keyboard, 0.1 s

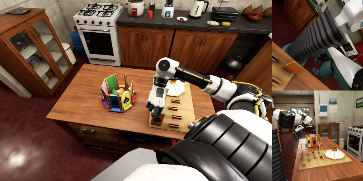R 91 539 319, -22 98 -4, -9 -6 -99, 23, tips 15 28 124, 23 66 125, 6 65 126, -10 40 66, -21 39 59. Base. Head -35 50. Camera 1542, 0 77 64, 100 0 0

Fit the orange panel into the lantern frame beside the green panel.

> f1 w2 B 7 -6 -1.7
